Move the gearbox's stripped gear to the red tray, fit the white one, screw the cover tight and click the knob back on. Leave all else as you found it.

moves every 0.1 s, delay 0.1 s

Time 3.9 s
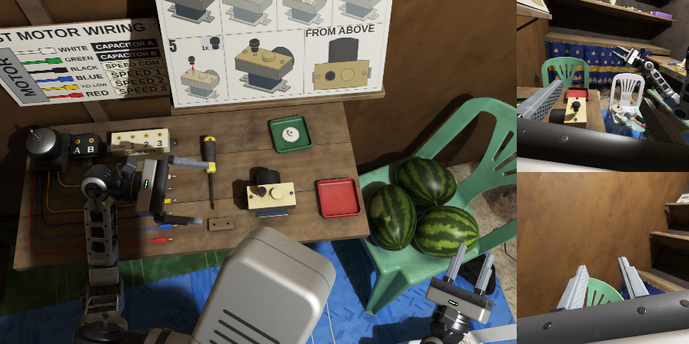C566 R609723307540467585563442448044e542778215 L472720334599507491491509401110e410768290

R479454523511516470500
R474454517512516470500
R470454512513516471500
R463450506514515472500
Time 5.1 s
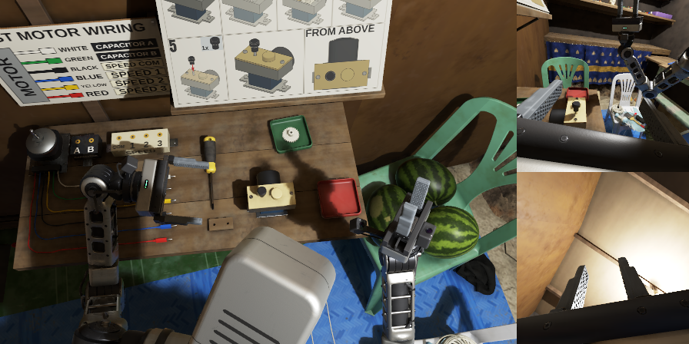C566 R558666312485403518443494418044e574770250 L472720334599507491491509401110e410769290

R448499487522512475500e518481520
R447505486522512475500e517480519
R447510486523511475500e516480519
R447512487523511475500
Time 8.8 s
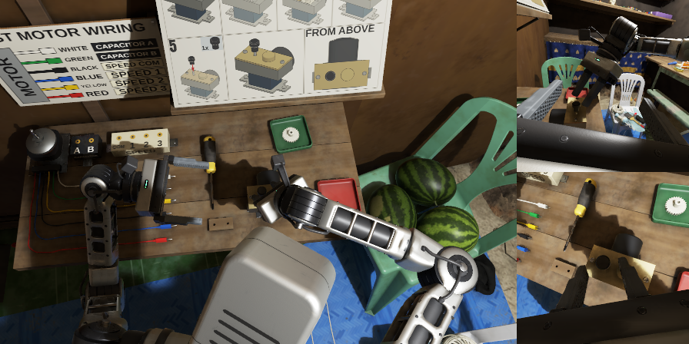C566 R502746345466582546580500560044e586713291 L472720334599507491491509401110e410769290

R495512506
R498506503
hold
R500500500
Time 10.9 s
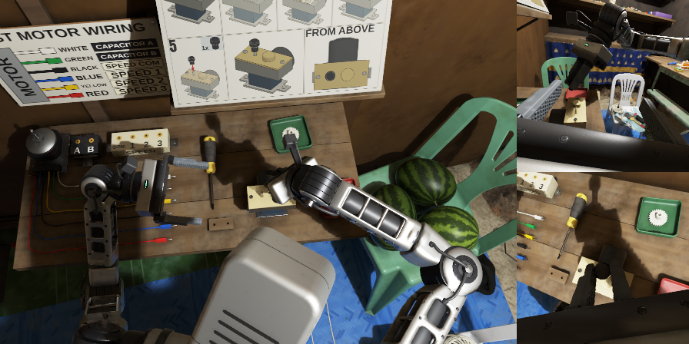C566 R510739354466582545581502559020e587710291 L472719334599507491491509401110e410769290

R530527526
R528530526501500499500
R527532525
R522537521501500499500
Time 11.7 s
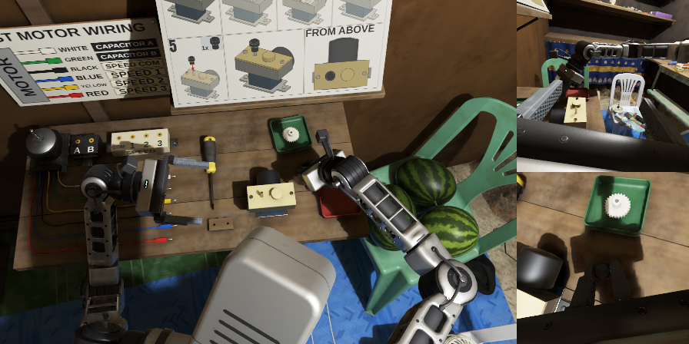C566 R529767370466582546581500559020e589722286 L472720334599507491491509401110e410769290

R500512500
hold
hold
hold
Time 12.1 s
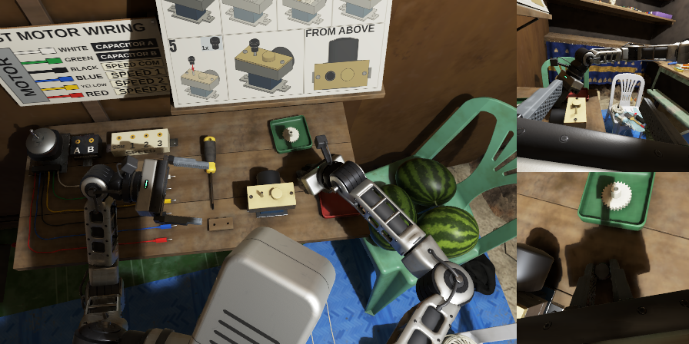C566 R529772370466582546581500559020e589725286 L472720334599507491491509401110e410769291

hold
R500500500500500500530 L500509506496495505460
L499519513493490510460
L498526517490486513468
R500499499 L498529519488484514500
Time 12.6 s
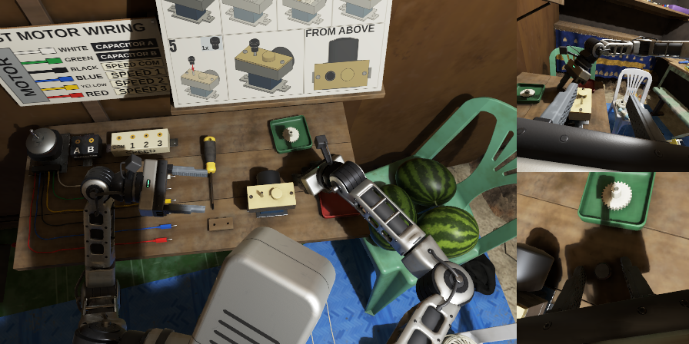C566 R529772370466582546581500559050e589725286 L472725338599517500500501400070e408768290

R501492497 L498529520488483515500
R503482496 L497528519489482515500e491496498
R505473495 L496526518489480514500e494497499
R505467493 L497523516489480513500
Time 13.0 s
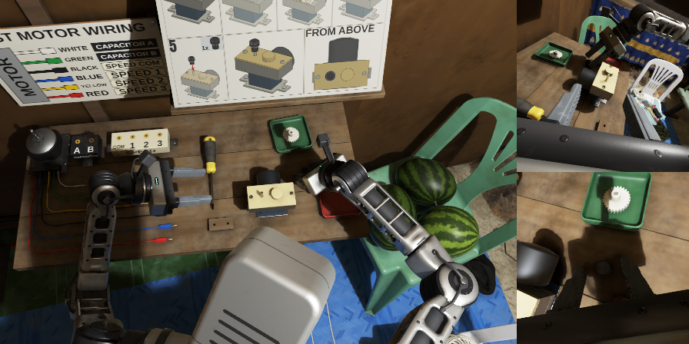C566 R530767369466582546581500559050e590723285 L471738346589540521528487405061e402767288

R505460493 L496519515490479512500
R505454494 L496516514491478511500
R503451493499500501500 L496515512492477510500
R500451491497501502500 L496513511493477509500e508499508
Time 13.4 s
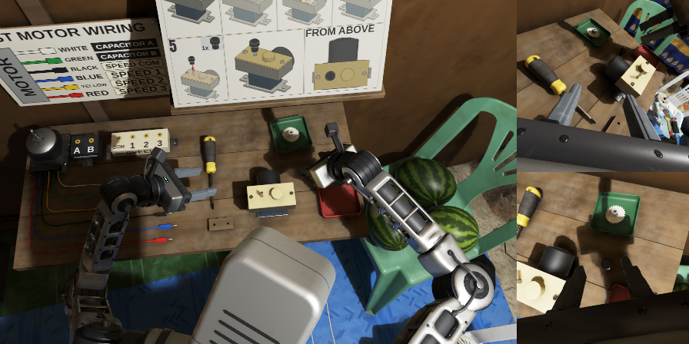C566 R532748366466582546581500559050e593716284 L469746353571559540559481422061e401765289

R491453484491503504500 L496510510493477509500e512499511
R481458477485505507500 L496509510493476508500e512496515
R475466473481506510500 L496508507493476508500e505491518
R472472471479507511500 L495508504493476508500e499485521
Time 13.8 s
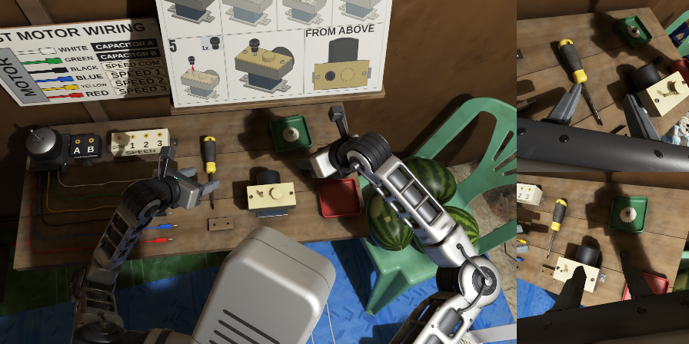C566 R527729358461585535583516553050e592706286 L467750357545571554585484450061e405764294

R471474471479507511500 L494507503494476508500e499482523
R470473470479507511500 L494508503494476508500e503481524
R470472470478507511500 L496510506494476508500e507480525
R471473472479507511500 L498512510494477508500e511480525
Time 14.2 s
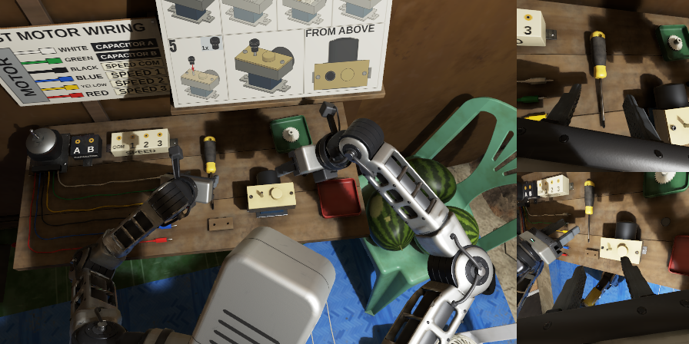C566 R514717345449585512583545533050e587701290 L465754359515580558599493485061e405757304

R475477476482506509500 L502514520495483506500e510481522
R481483481486505507500 L506515527497490503500e507481518
R489490490492502504500 L507513526e503484513
R496497497498500502500 L507509521e500487509
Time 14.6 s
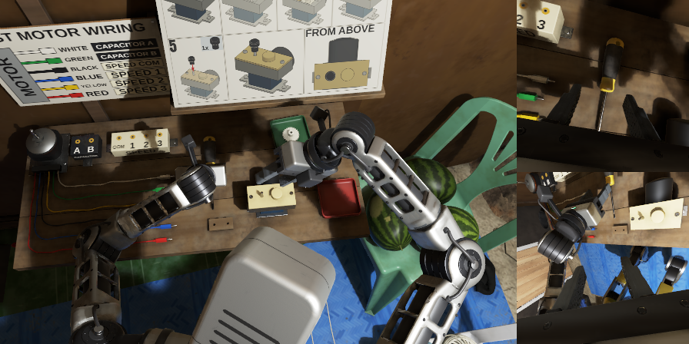C566 R504708336439579497578561514050e583698293 L466760368496584554600500508061e409748313

L504505512e499492505
L501502504500500500500
hold
hold
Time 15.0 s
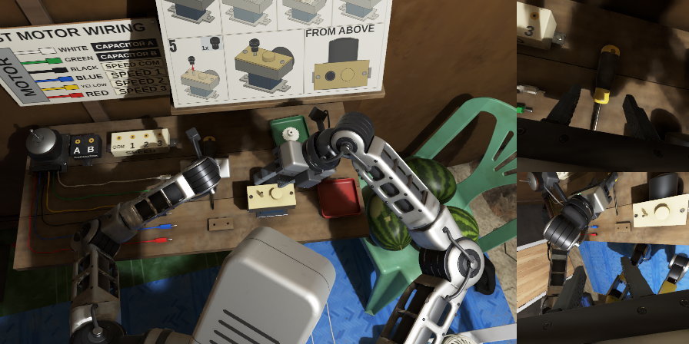C566 R503707335438579496578561514050e583699293 L468762372495584554600500508061e409745316

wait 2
L500506504e496496501
L500512508e494493502
L500517511e494493502
L500519512e495495501
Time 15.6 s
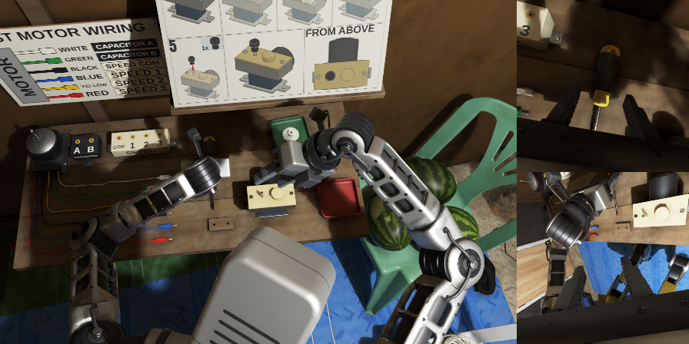C566 R503708335438579497578561514050e583699293 L468765374496584554600500507061e408743316

L499517510e497497500
L500513508
L500507504
hold
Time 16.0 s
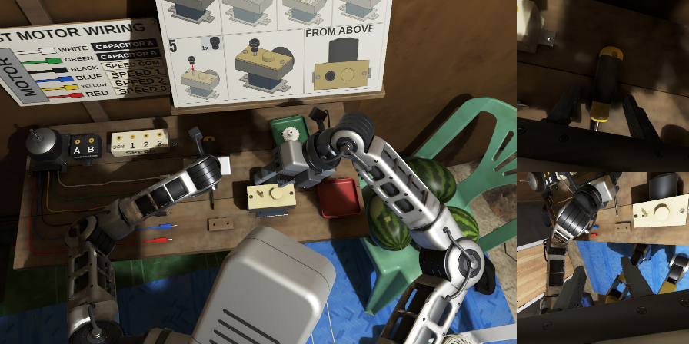C566 R503707335438579497578561514050e583699293 L467772379496584554600500508061e407742317

hold
hold
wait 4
L500500500500500500460
L500500500500500500460
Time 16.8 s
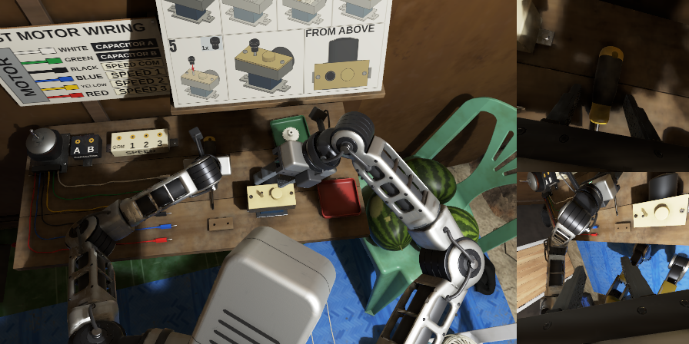C566 R503708335438579496578561514050e583699293 L468773379496584554600500508061e407742317

L500500500500500500460
L500500500500500500490
L500495499500500500490
L499486497500500500490
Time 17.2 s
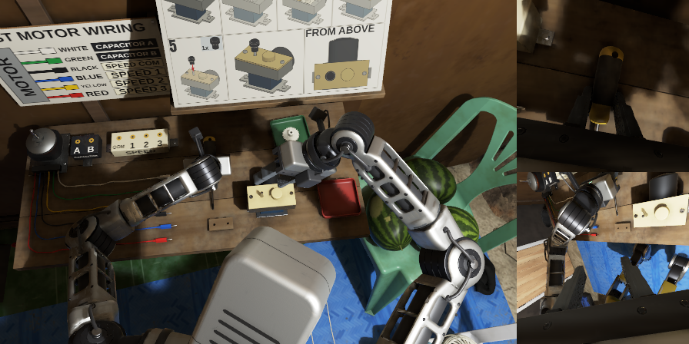C566 R503708335438579496578561514050e583699293 L467772379496584554600500508031e407742317

L501476492502504498500
L505471486506511496500
L509471483509517494500
L513476482511521492500
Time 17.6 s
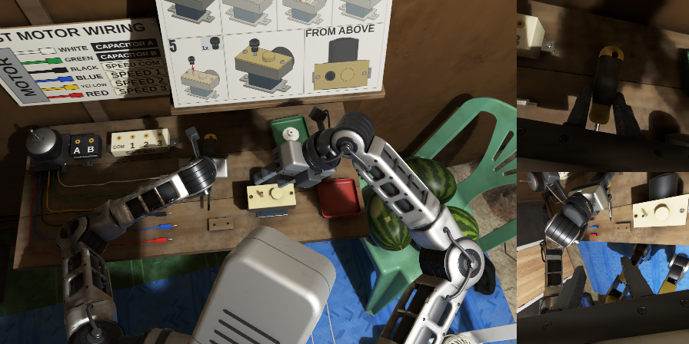C566 R503708335438579496578561514050e583699293 L469762374506580559600496496031e404740316

L514479481512522491500
L515480480512522491500
L515479480512523492500
L515479480512523492500
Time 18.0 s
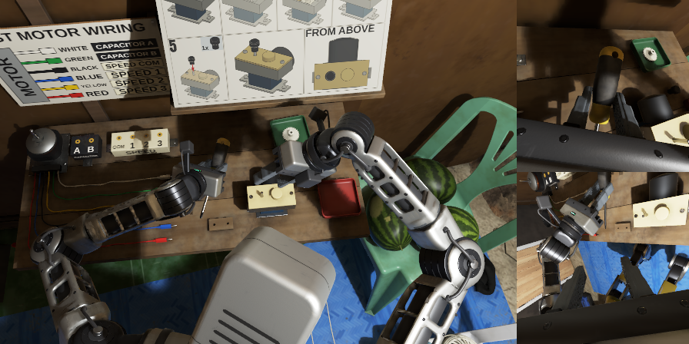C566 R503708335438579496578561514050e583699293 L475752366536566565592487462031e391739310

L515479481512523491500
L515480484511523491500
L515481485511523492500
L514480483512523492500
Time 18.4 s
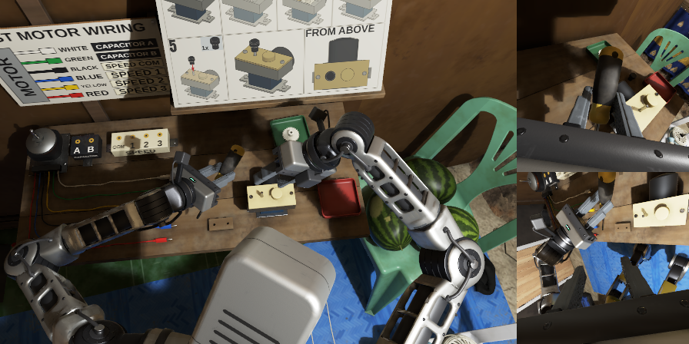C566 R503708335438579496578561514050e583699293 L482743358566549557571486431031e381736302

L513479479512523491500
L512479475512523491500
L511479473512522491500
L510480472511521492500
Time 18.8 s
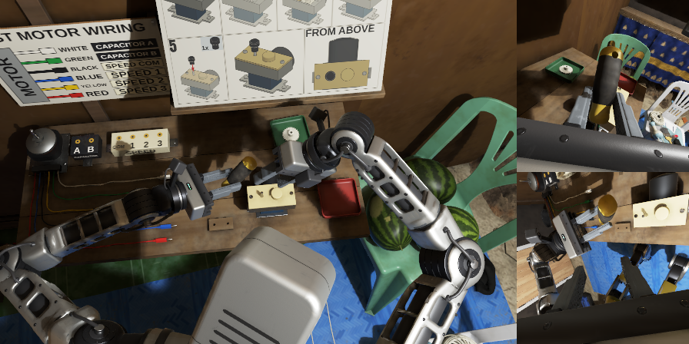C566 R503708335438579496578561514050e583699293 L487735348588530538542493409031e375730298

L509481473510519493500
L508483475509516493500
L506487480507513494500
L504493489504508497500
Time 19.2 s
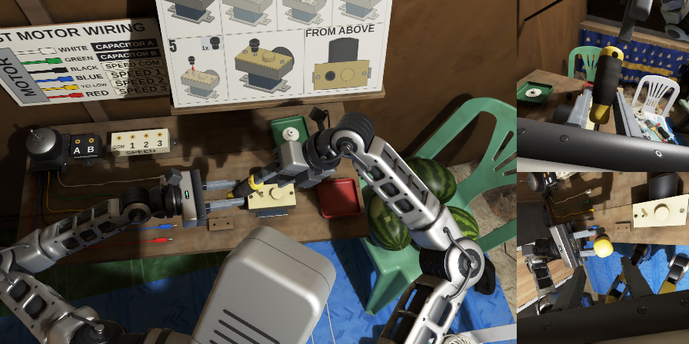C566 R503708335438579496578561514050e583699293 L490727337597516517517503401031e373728296

hold
hold
hold
R495506500500500500506
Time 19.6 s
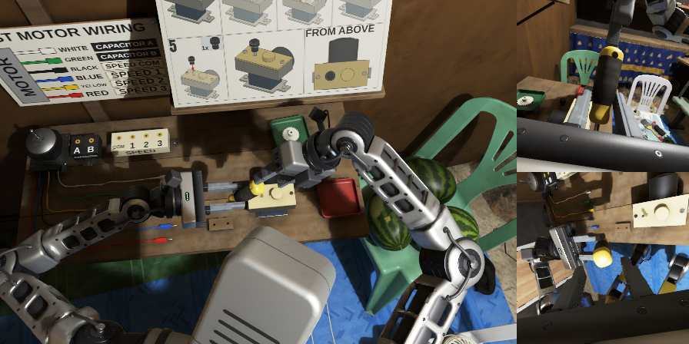C566 R503708335438579496578561514050e583699293 L491726335598514513512505401031e374730296

R489514500
R485520499500501499500
R483521499
R482523499
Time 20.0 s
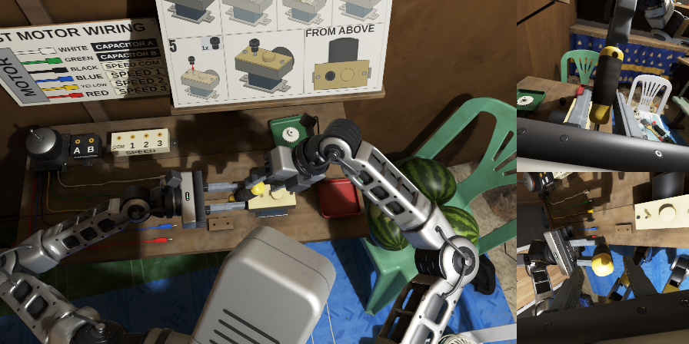C566 R499714335439579497578561513056e582701294 L491726335598514513512505401031e374730296

R482523499
R486519499
R489514499501500499500
R494507500
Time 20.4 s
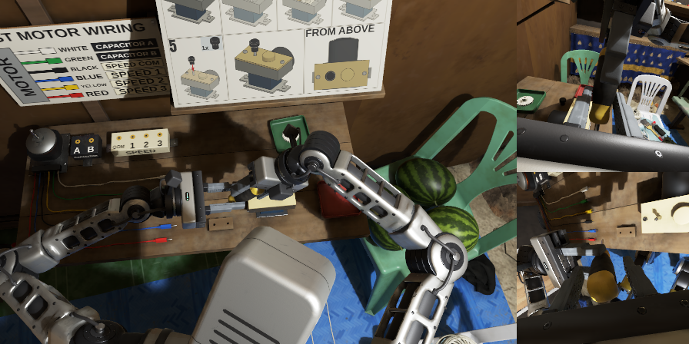C566 R492723335439579497579561513056e579705296 L491726335598514513512505401031e374730296

R498503500
hold
hold
R500499500500500500460
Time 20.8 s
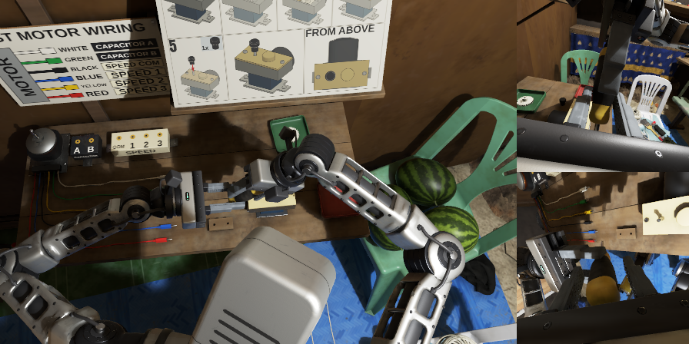C566 R491724335440580498579560513056e578706297 L491726335598514513512505401031e374730296

R500499500500500500460
R500500500500500500460
R500500500500500501490
R500500500500500501490
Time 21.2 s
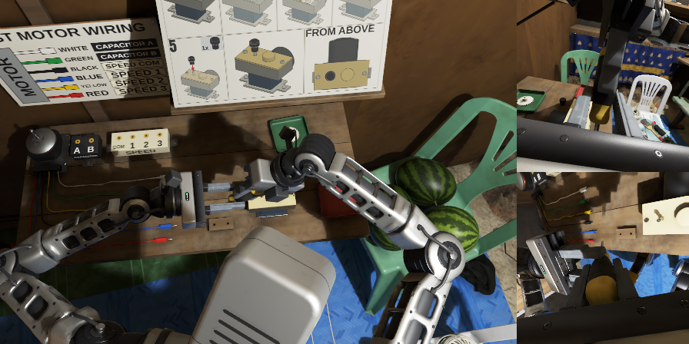C566 R491724335440580498579560513029e578705297 L491726335598514513512505401031e374730296

R500500500500500500490
hold
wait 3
L500500499500500500515
hold
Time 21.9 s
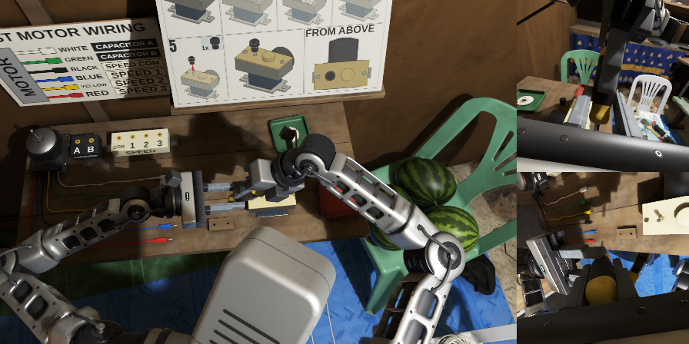C566 R491724335440580498579560513029e579706297 L491726335598514513512505401031e374730296

L500500500
hold
L493499500
L480497498
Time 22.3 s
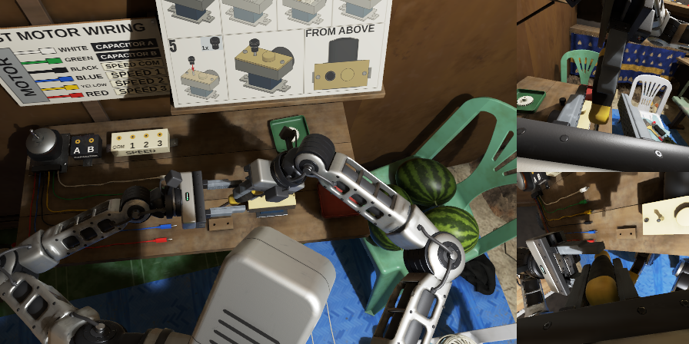C566 R491724335440580498579560513029e579706297 L491726335598514513512505401046e374730296

R500498501499503498500 L470500499500501502500
R501495504498507494500 L465505502499502506500
R502493507497510490500 L469513508499503511500
R502492509497512487500 L480522515498505516500
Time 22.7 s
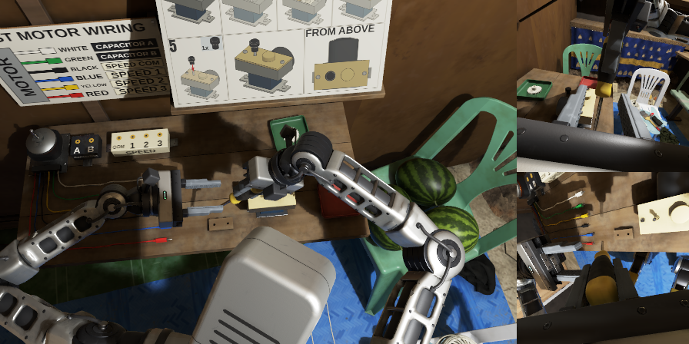C566 R491723336445583500583555506029e578703297 L478727335597521511510505401046e367726288

R503491510496513485500 L489529520498506519500
R503490509496514485500 L492530521498506519500
R503490508496514486500 L496529518498506520500
R503491508496514486500 L503529514498506520500
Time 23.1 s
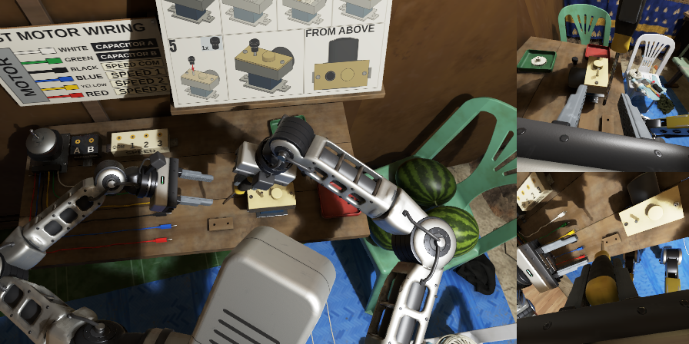C566 R492719340465593504592536486029e570692300 L473739344589546502500504400046e370726294

R504492509496514486500 L508526509498505518500
R503492509496514486500 L510520503498504515500
R503494508496514485500 L508513501499502510500
R503497507496514485500 L504506500
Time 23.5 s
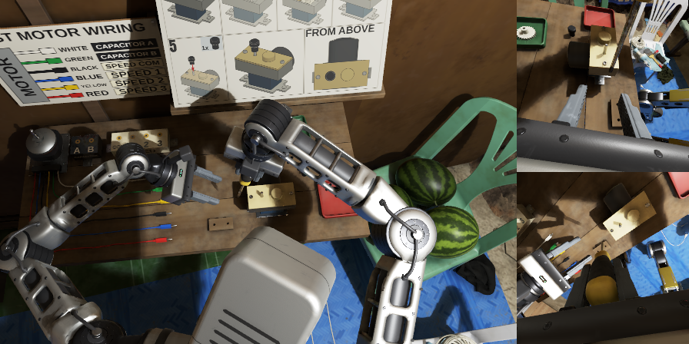C566 R494716344486599502592514464029e559683301 L476749347574567494492500400046e380729305

R502500505498511489500 L501501500500500501500
R501504503499505494500
R501506501
R500503500500500500500
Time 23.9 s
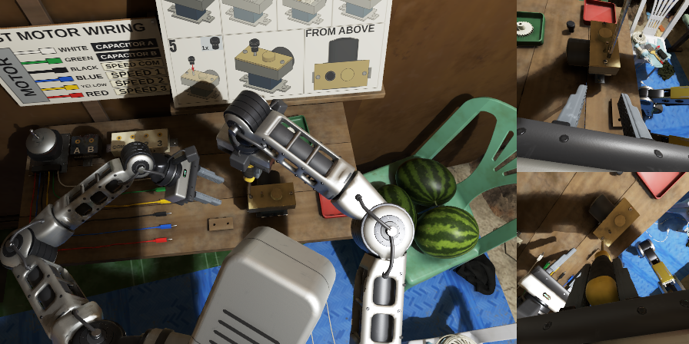C566 R495716346500600499588499452029e549679302 L477750347573568494492500400046e382729307

hold
hold
hold
R501503501500504499500
R501507501500508498500
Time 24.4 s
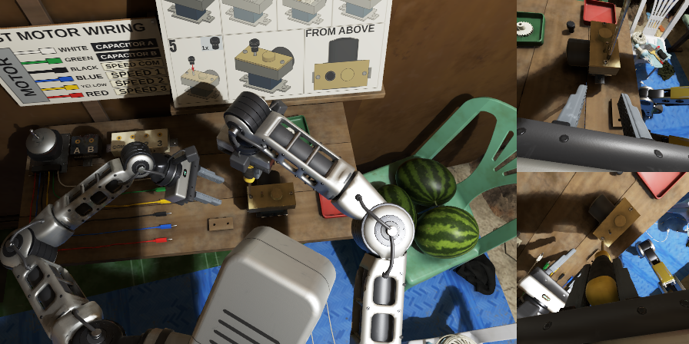C566 R495717346500600500588500452029e549680302 L477750347573568494492500400046e382729307

R500509501
R500509500500498499500
R500505500501477500500
R500503500500456500500
